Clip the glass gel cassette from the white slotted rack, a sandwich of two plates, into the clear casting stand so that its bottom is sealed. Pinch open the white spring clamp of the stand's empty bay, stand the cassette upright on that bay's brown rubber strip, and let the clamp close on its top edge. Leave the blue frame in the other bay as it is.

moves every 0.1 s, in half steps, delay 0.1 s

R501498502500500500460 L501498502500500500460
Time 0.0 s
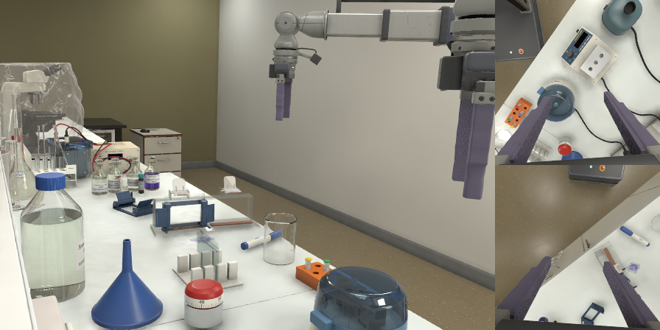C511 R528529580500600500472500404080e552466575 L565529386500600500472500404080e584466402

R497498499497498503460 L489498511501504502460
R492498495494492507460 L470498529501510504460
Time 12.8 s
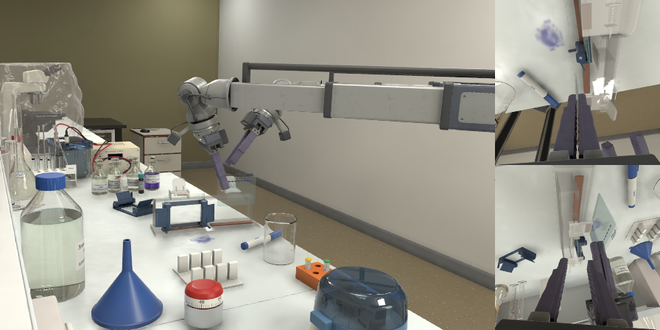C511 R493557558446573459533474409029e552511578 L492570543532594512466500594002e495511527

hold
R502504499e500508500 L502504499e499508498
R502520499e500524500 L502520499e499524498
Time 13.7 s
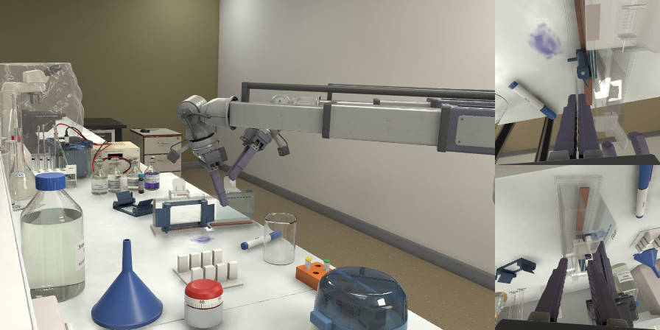C511 R493569558446573459533474409029e551522578 L492582543532594512465500594002e495522527

hold
hold
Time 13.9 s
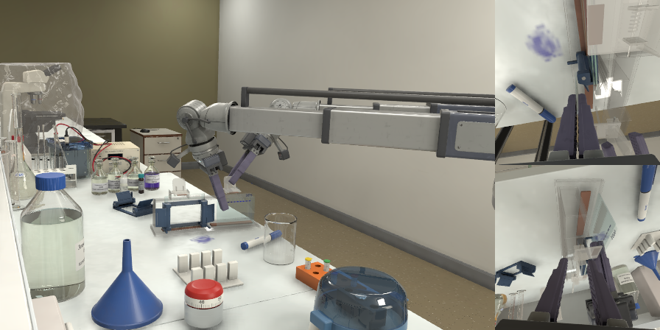C511 R493570558446573459533474409029e552524578 L491583543532594512465500594002e495524527

hold
hold
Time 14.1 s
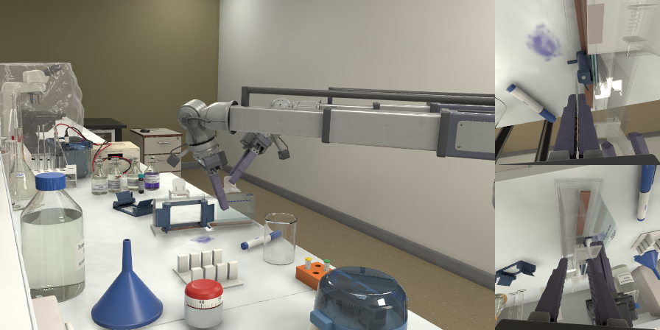C511 R493570558446573459533474409029e552524578 L492583543532594512465500594002e495524527

R502498499500502500484 L503498497
R503498501500502500470 L502498495500502500500
hold
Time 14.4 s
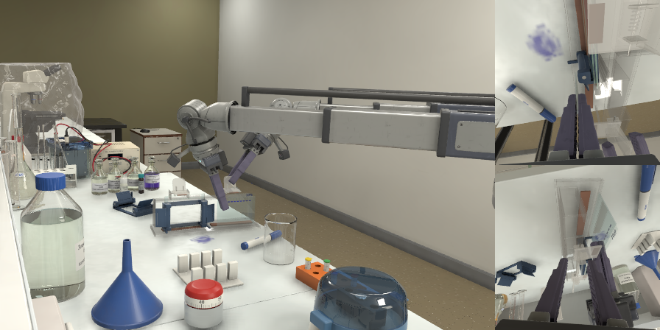C511 R493570558445573459533474409029e552524577 L492583543532594512465500594002e495524527

hold
hold
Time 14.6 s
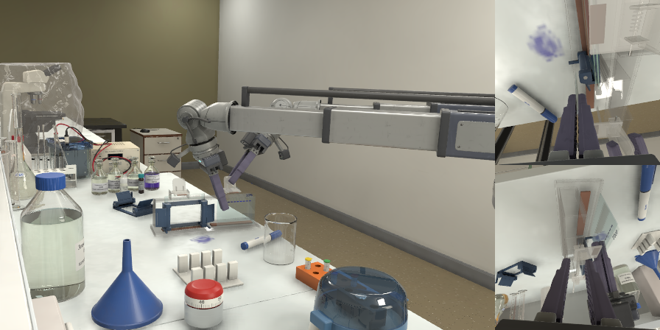C511 R493570558445573459533474409017e552524577 L492583542532594511466500594002e495524526

hold
hold
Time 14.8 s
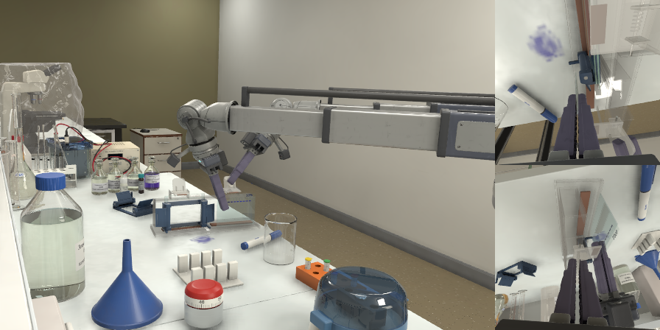C511 R493570558445573459533474409003e552524577 L492583542532594511466500594002e495524526

hold
R503500497499500496500
R503502497497498493500
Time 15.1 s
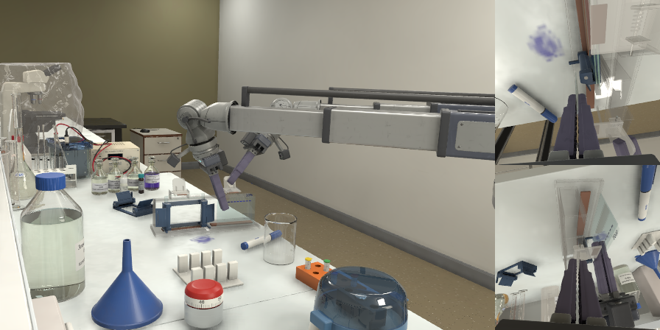C511 R493570558445573460533474409003e552524577 L492583542532594511466500594002e495524526

R503504497494498490500
R503506497490496485500
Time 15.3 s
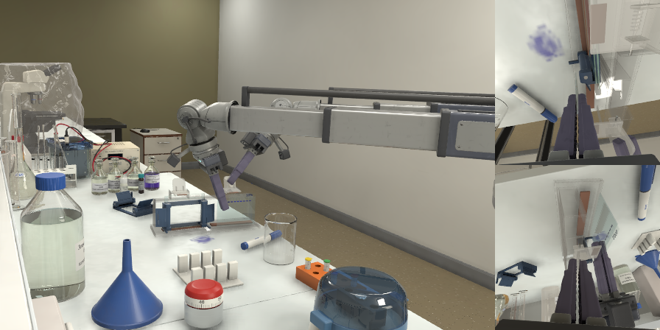C511 R493570558446573459532474409003e552524577 L492583542532594511466500594002e495524527

R504506499486494480500
R503508497485494478500
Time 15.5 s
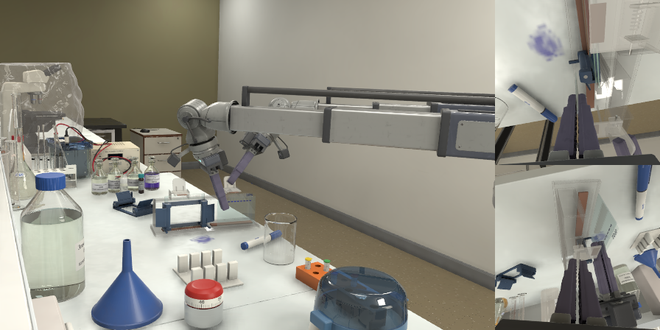C511 R493570558448574457532470410003e550524579 L492583542532594511466500594002e495524527

R503508497486492475500
R503508497486490475500
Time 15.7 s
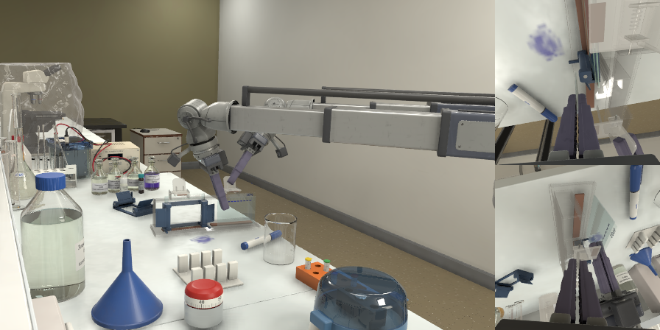C511 R493570558453574452531463412003e547524582 L492583542532594511466500594002e495524527

R503508497488490475500
R502506495491490478500
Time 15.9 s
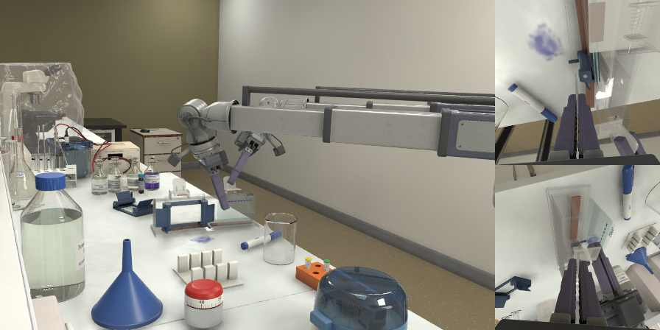C511 R493571558460575447530457415003e543524585 L492583542532594511466500594002e495524527

R500504496494492483500
hold
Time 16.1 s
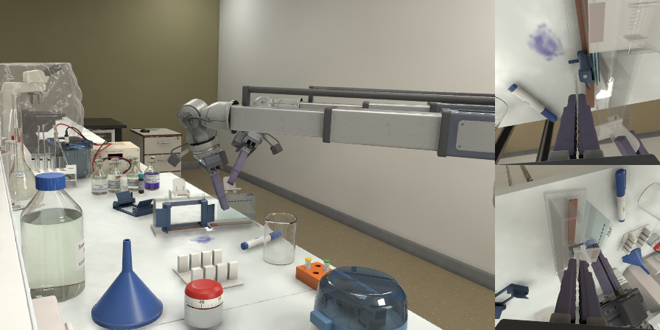C511 R493571558466575444530452417003e539524587 L492583542532594511466500594002e495524527

hold
R500502494
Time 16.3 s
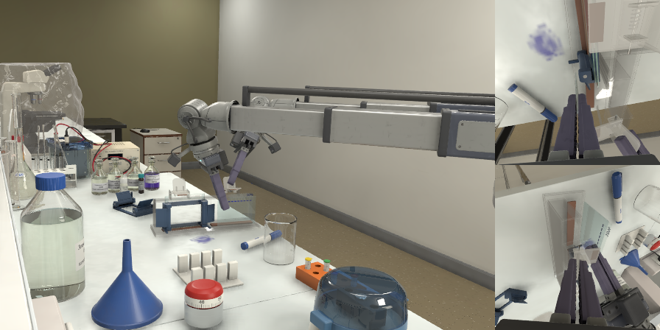C511 R494571558469576442529450419003e537524588 L492583542532594511466500594002e495524527

L500500504
L499500509
L498500511
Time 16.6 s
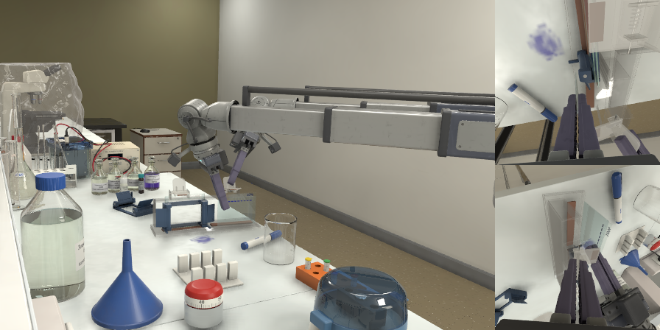C511 R494571558469576442529450418003e537524588 L492583543532594511466500594002e495524527

L498500511
L496500512
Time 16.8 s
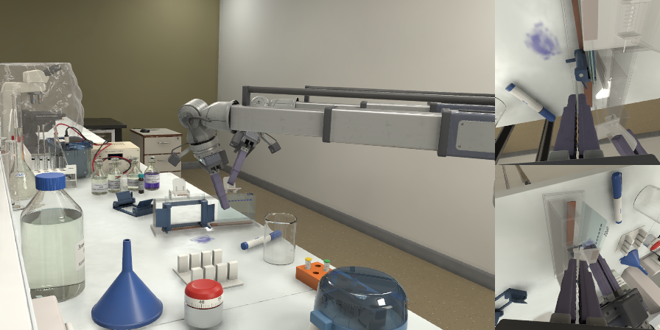C511 R494571558469576442529450418003e537524588 L492583544532594511466500594002e495524528

L496500512
L495500510
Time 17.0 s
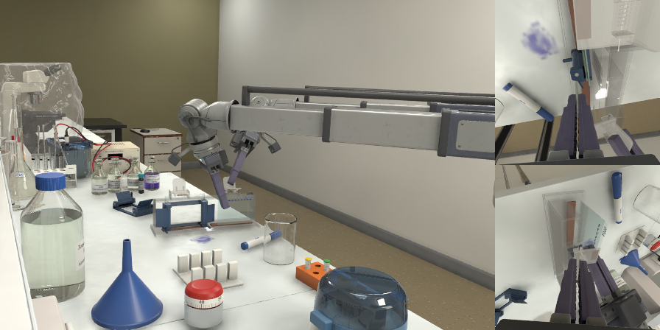C511 R494571558469576442529450418003e537524588 L492583545532594511466500594002e495524529

L495500510
L495500508
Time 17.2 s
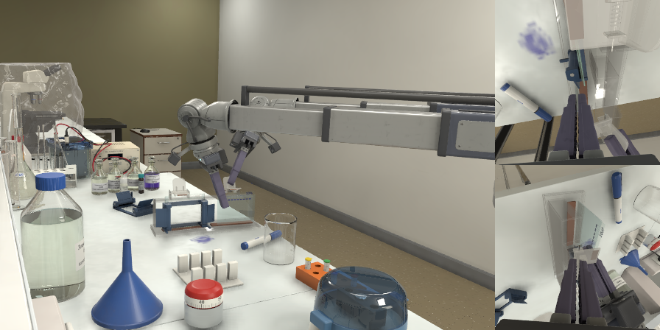C511 R494571558469576442529450418003e537524588 L491583546532594511466500594002e494524530

L494500507
L493500503
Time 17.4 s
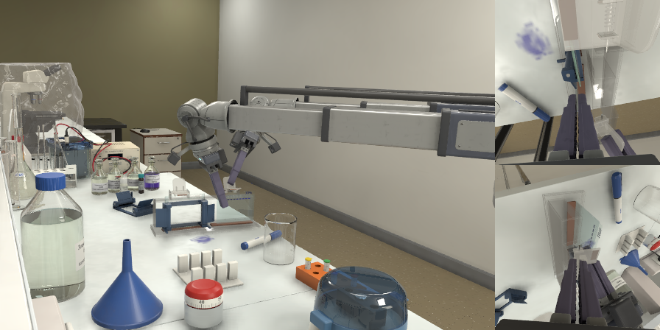C511 R494571558469576442529450418003e537524588 L491583547532594511466500594002e494524531

L490500502
L491500499
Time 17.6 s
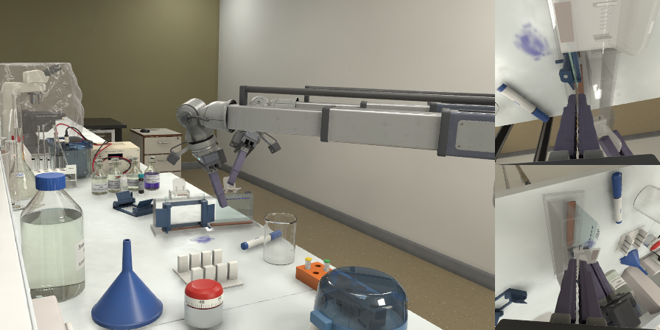C511 R494571558469576442529450418003e537524588 L490583548532594511466500594002e493524531

hold
hold
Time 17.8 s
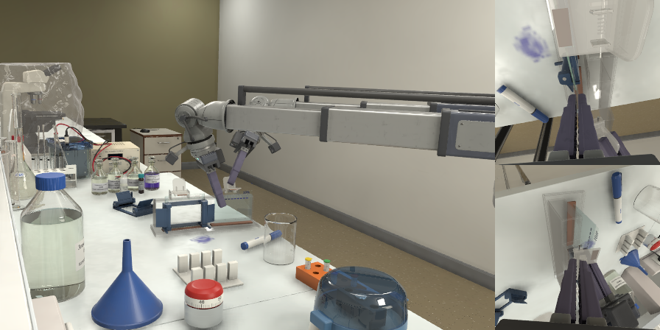C511 R494571558469576442529450418003e537524588 L490583548532594511466500594002e493524531

hold
hold
hold
L497500499
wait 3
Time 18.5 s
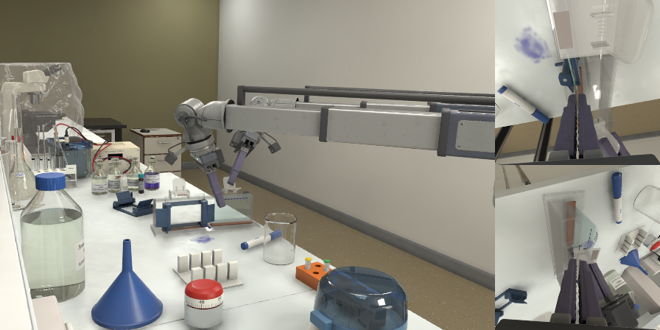C511 R494571558469576442529450418003e537524588 L489583548532594511466500594002e492524531

L498500501501500502500
R500502494501500497500 L498502501
R500502494502500499500 L500502500499500503500
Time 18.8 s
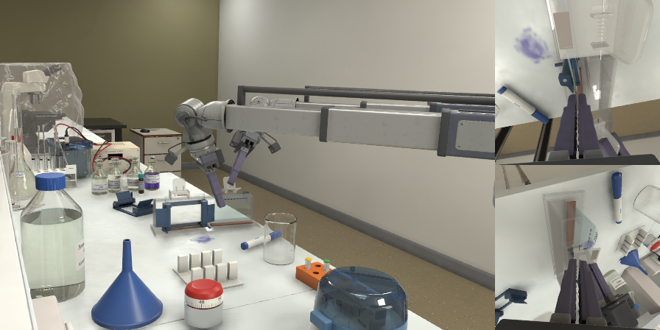C511 R494571558469576442529450418003e537524588 L489583548531594512466500594002e492524531

R500502494503502503500
R500502494506504510500
